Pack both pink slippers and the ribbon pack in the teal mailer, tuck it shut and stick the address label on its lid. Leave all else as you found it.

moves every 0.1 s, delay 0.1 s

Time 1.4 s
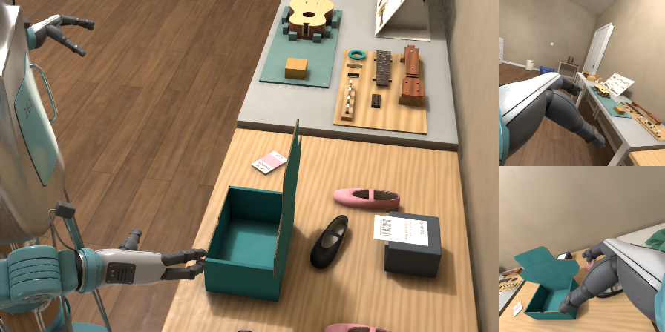C539 R470684428533542584592505461096t515488623i521606624m504606625e363686400 L396688620590542507499519402096t515512623i521394624m504394625e358615625

hold
Lm500502500
Li498500500m500519499
Li496500500m500544485
Li495500500m501556462
Lm502542456
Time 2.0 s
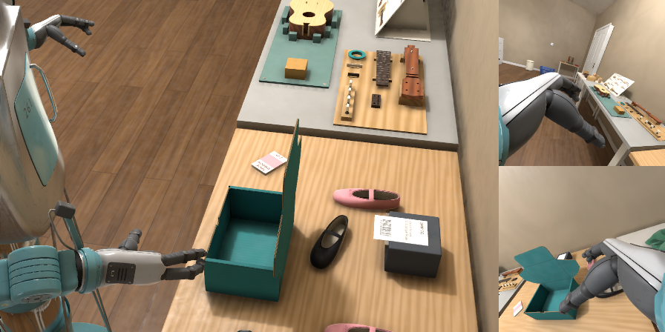C539 R470684428533543584592505461096t515488623i521606624m504606625e363686400 L396688620590542507499519402086t515512623i518395624m504426618e358615625

Li498500500m502519468
hold
Lm500502493
Lm500500495
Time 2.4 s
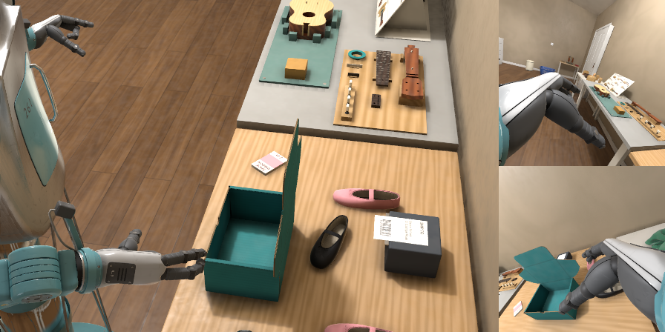C539 R470684428533543584592505461096t515488623i521606624m504606625e363686400 L396688620590542507499519402071t515512623i516395624m506456579e358615625

Rm500498500
Ri498500500m500481499
Ri496500500m500456485
Ri495500500m501444462
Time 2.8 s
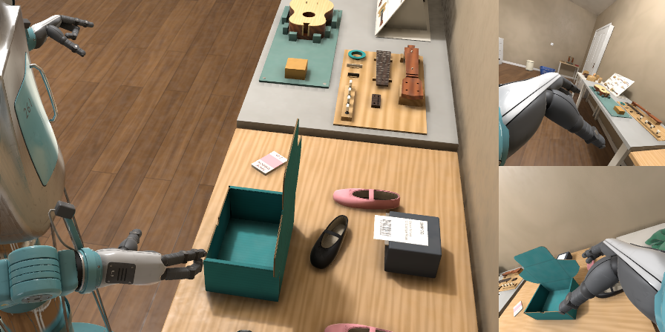C539 R470684428533543584592505461096t515488623i520606624m504595625e363686400 L396688620590542507499519402072t515512623i516395624m506456575e358615625

Rm502457456
Ri498500500m502481468
hold
Rm501499493
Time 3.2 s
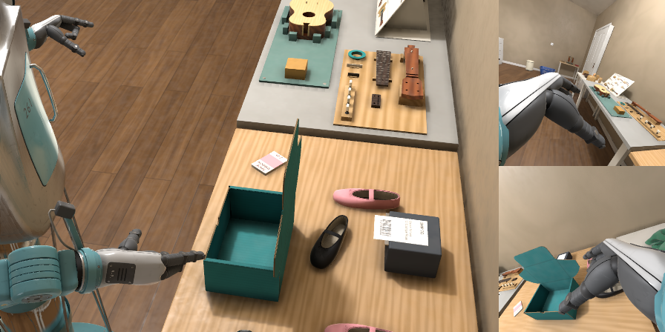C539 R470684428533543584592505461072t515488623i516604624m506544580e363686400 L396688620590542507499519402072t515512623i516395624m506456575e358615625

Ri499499500m500500495
R506500503498497498500t500506501i499494501 L507503497497500498500t500494501i499506501
R515499508494494496500t500511501i500489501 L517507493492500494500t500489501i499511501
R527499514490489493500t500512501i500492501 L530513488486500489500t500489501i500511501
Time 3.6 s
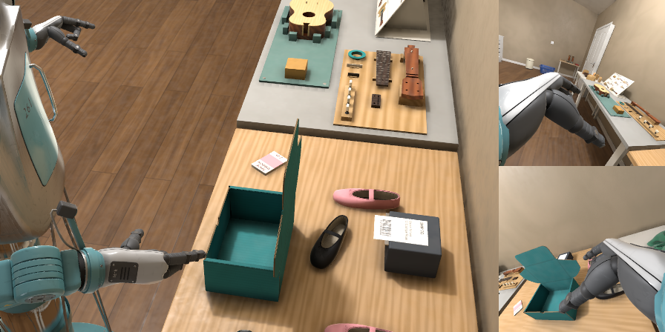C539 R472684429532544584593503463067t515491624i515601625m506544575e364687399 L397689619591540506499516401067t515509624i515398625m506456575e358615625

R537498519487485490500t500506500i500494500 L542519484481500485500t500494500
R542496521484482488500t500505500i500495500 L549522481477499482500t500494500i500505500
R542493522482482487500t500505501i500494501m500500499 L552523479476499481500t500495501i500506501m500500499
R541491522482482486500t500515501i500486501m500500497 L552523478475499482500t500487501i500514501m500500497
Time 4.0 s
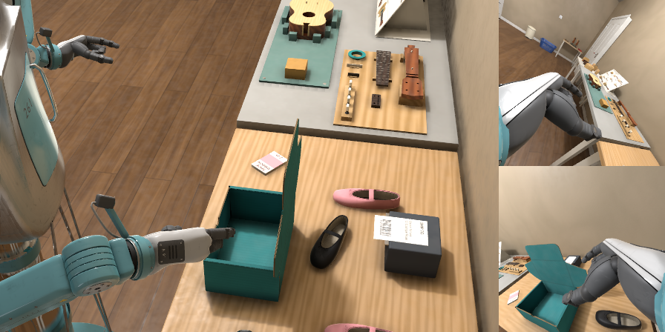C539 R487683437521557580598483487052t515501624i515592625m506544575e383687391 L416696612598519499501488401052t515499624i515408625m506456575e357628626

R540490522482483485500t500501500i500499500m500499500 L553522477475499484500t500499500i500501500m500501500
R538489522481484485500i500503499m500500501e556488497 L553520476474499485500i500497499m500500501
R536488521481484485500t500494499e553487502 L553520475474499486500
R533488521481484485500 L553519475474499488500
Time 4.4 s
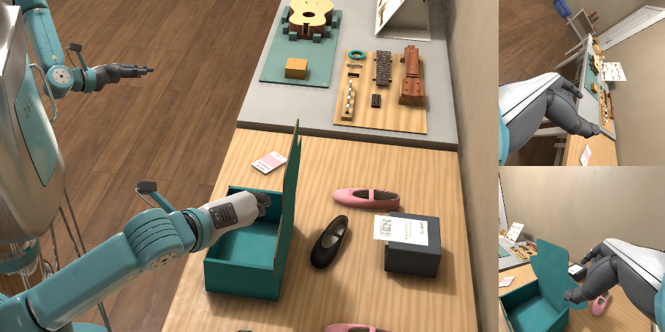C539 R503680446516573567592464518047t516505625i515589625m506543574e408683386 L438704602600493498495453412046t515495625i515412625m506457574e361648623

R530489521481484485500 L554518474473498489500i500499500
R528490521480484485500 L554516474472498490500
R527491521481484485500 L554515473472498492500
R525493521481484485500 L554512472471497494500e532527478
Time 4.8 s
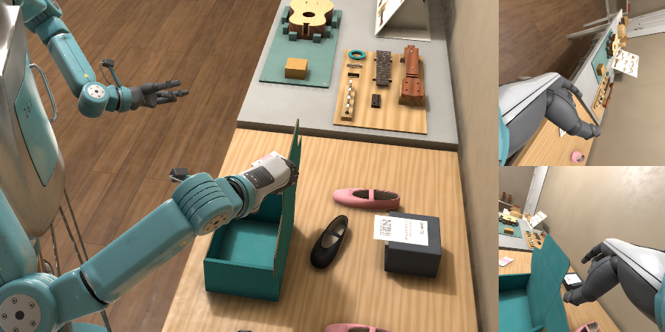C539 R516676454519586548574455550049t515503624i515590625m506544574e428676389 L461710592597477507486424436049t515497624i515410625m506456574e371666615

R523496522481484485500 L554510471469497496500
R522498522481484486500 L553506471467497499500
R520500522481483487500 L553503471465497502500
R519502522481483488500 L551497472463497505500
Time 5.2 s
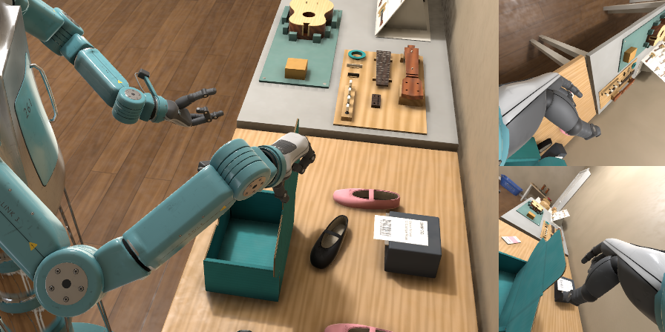C539 R526675462529591529550460577049t515503624i515590625m506544574e442669397 L484714580595478523484404476049t515497624i515410625m506456574e384676605

R517505521482484488500 L548492474460496508500
R514505517485487490500 L541486477459495510500
R510503512489490493500 L533481481459494512500
R505501507494494496500 L525477486460493513500
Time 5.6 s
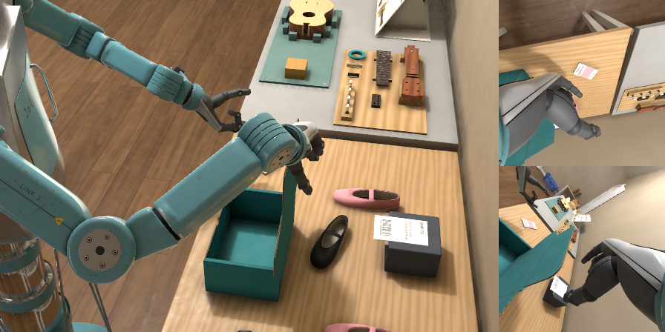C539 R533677470538591514527475593049t515503624i515590625m506544574e452663406 L503711571594505535494405532049t515497624i515410625m506456574e399676599

R502501503 L520474490460492513500
L515472495460489513500
L510471498461487512500
L506471502462484511500
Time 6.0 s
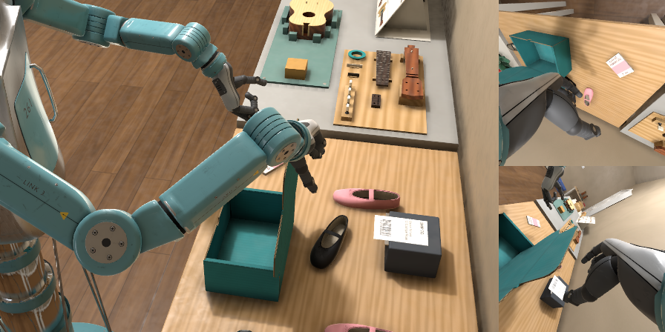C539 R534677471540591512523477595049t515503624i515590625m506544574e454661408 L511701567584542534499438578049t515497624i515410625m506456574e408670599

L504472505463482511500
L502472507463480511500
L500473508464478510500
L499474510466476509500
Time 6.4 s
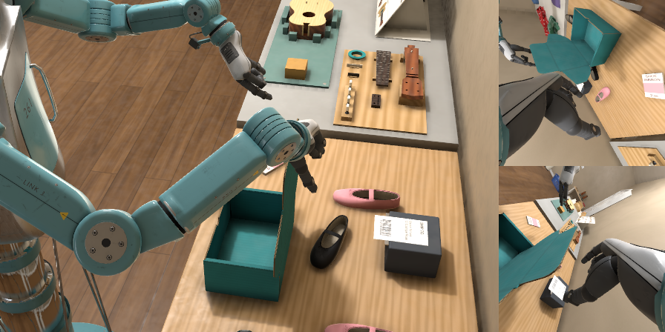C539 R534677471540591512523477595049t515503624i515590625m506544574e454661408 L512690569568570524480486597049t515497624i515410625m506456574e411667600

L498475512468475509500
L498478511472476508500
L498481510476478507500
L498486508482483505500
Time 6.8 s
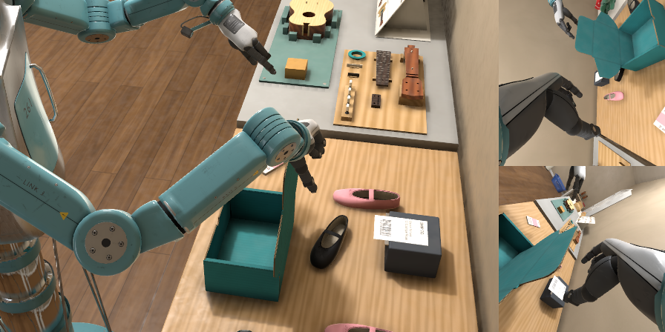C539 R534677471540591512523477595049t515503624i515590625m506544574e454661408 L510680573552585510448522582049t515497624i515410625m506456574e409667601

L498490506488488504500
L499495503493493502500
L500498501
hold
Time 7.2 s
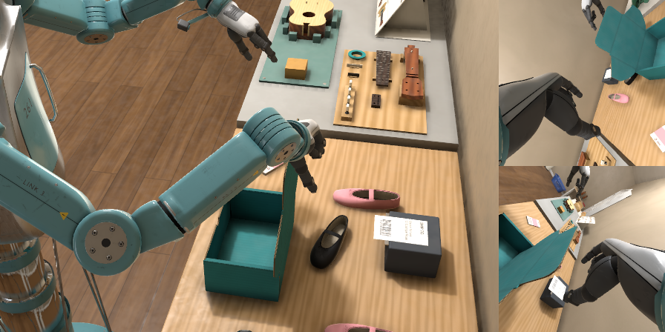C539 R534677471540591512523477595049t515503624i515590625m506544574e454661408 L509677575547588503434532568049t515497624i515410625m506456574e408668601

hold
hold
B503502495
B512507482
B523513466
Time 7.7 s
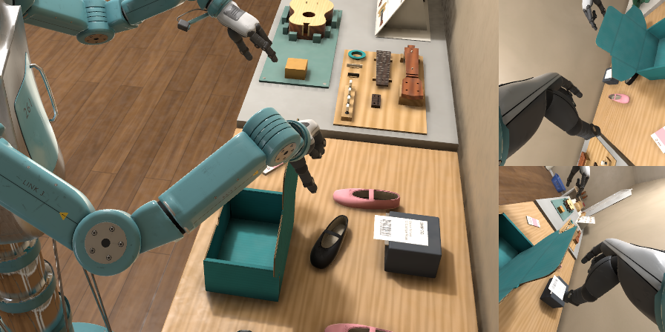C539 R534677470540591512523477595049t515503624i515590625m506544574e454661408 L510677574547588503435532569049t515497624i515410625m506456574e409668602

B534518451
B542522440
B546523434
B545523434
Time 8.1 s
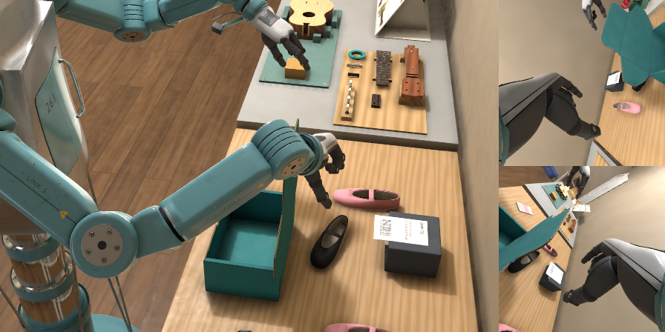C539 R542677457541591507536477590049t515503624i515590625m506544574e454661407 L533677564547588497445532577049t515497624i515410625m506456574e436668605

B541522438
B535519448
B526514462
B514507479
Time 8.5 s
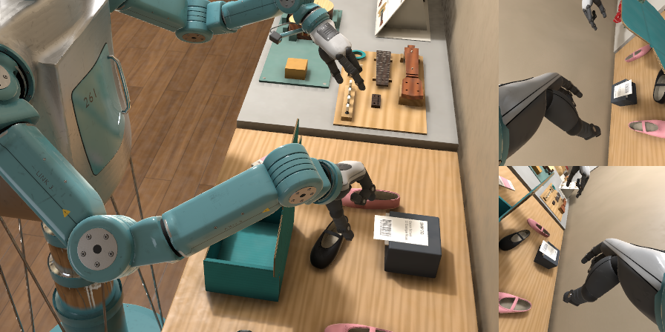C539 R550677438542591499552477582049t515503624i515590625m506544574e454661405 L561677545545588488460532586049t515497624i515410625m506456574e473668603

hold
hold
hold
hold
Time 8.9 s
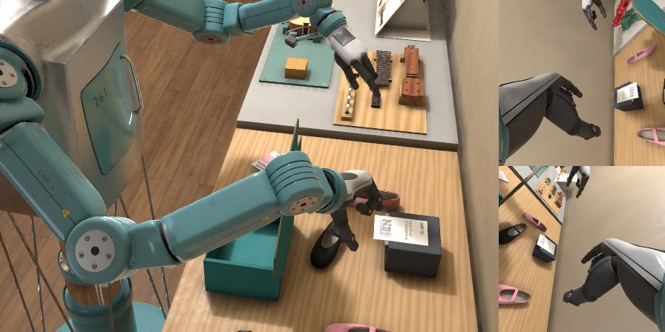C539 R551677434542591497555477580049t515503624i515590625m506544574e454661404 L565677540545588487464532588049t515497624i515410625m506456574e480668601

hold
hold
hold
R500501500 L500501500
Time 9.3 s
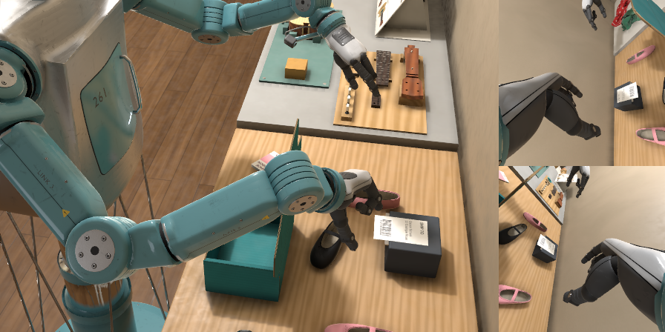C539 R551677434541591497555477580049t515503624i515590625m506544574e454661404 L565677540545588487464532587049t515497624i515410625m506456574e480668601

R501506500e500506500 L501506500e500504501
R500512500e501513500 L500512500e501510502
R500517500e502520499 L500517500e502517503
R501522500e502524498 L500522500e502521503
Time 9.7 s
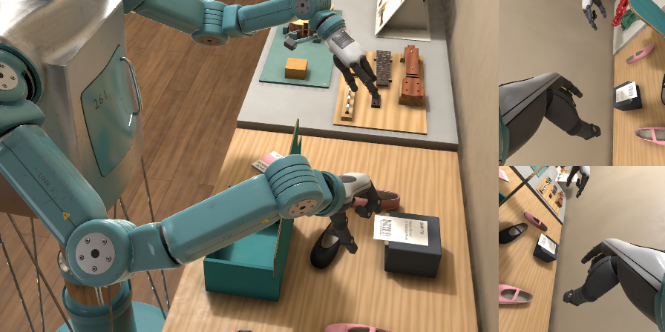C539 R551680434541591497555477580049t515503624i515590625m506544574e454664405 L565679540545588486464532587049t515497624i515410625m506456574e480670602

R501527500e501526498 L501527500e501524503
R500527500e500526498 L501527500e501523503
R500524499e501525498 L500524500e502522502
R500522499e502524498 L500522500e502522502
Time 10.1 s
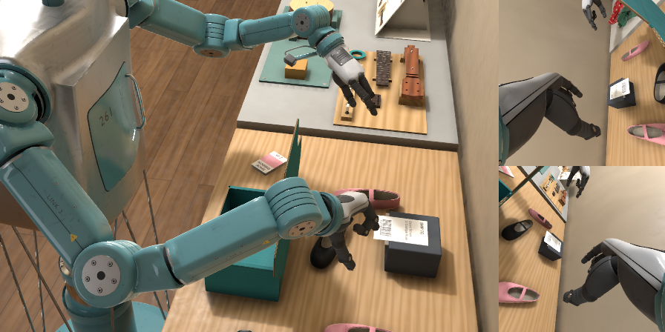C539 R551690434541591497555477580049t515503624i515590625m506544574e454675404 L566690540545588487464532587049t515497624i515410625m506456574e480679603

R500522500500500501500e502523498 L500522500500500501500e502522503
R500522500e502523497 L500522500e502521503
R500520500e502523497 L500520500e503521503
R500520500e501524497 L500520500e502522503
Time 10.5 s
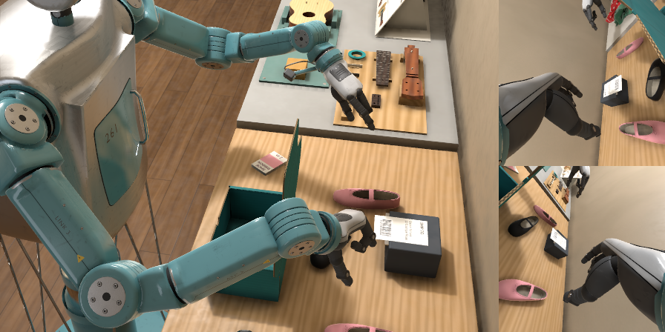C539 R551700434541591497555478580049t515503624i515590625m506544574e455685403 L566700540544589487463532587049t515497624i515410625m506456574e481689604

R500521500e501524496 L500521500e502522503
R500522500e501524496 L500522500e502522504
R500521500e502524496 L500521500e503522504
R500521500e502524496 L500521500e503522504
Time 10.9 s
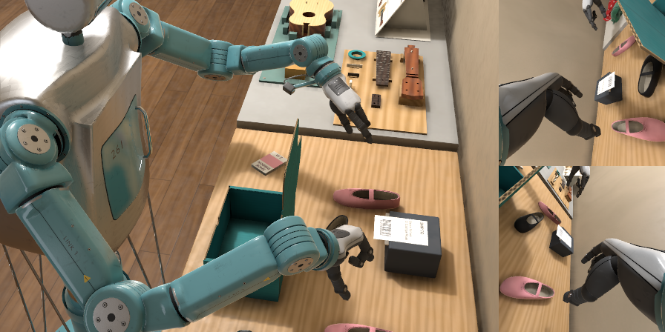C539 R551709434541591497555478580049t515503624i515590625m506544574e455695401 L566709540544589486463532587049t515497624i515410625m506456574e482698606

R500521500e502524496 L500521500e503522504
R500521500e502524496 L500521500e503522504
R500521500e501524495 L500521500e503521505
R500520500e502523495 L500519500e503520505
